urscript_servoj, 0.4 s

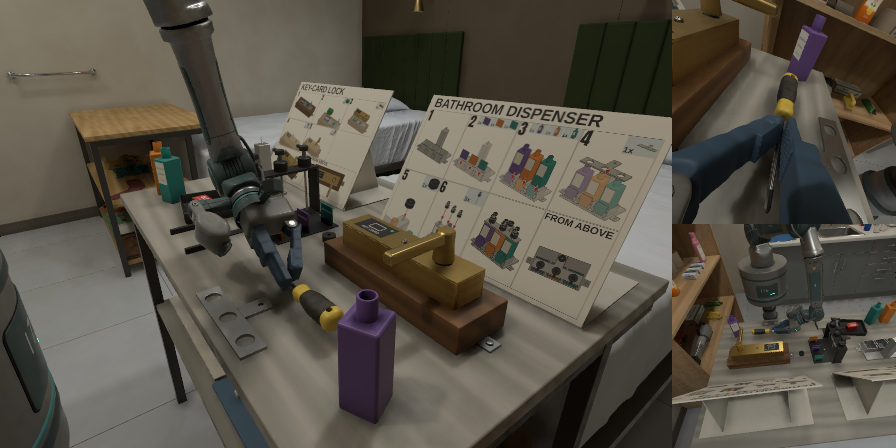R joints -24 71 95 -51 72 -15, 478 -2 39, -15 -88 -46, -99 15 4, 4. Torso joints 262. Camera 195 -447 357, 60 69 -40, 75 -66 -2
servoj([-0.4183, 1.2311, 1.6545, -0.8925, 1.2487, -0.2657])
rq_move(243)
set_torso([0.262])

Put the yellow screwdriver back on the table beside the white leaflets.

servoj([-0.4239, 1.1937, 1.6806, -0.8943, 1.2592, -0.2715])
rq_move(255)
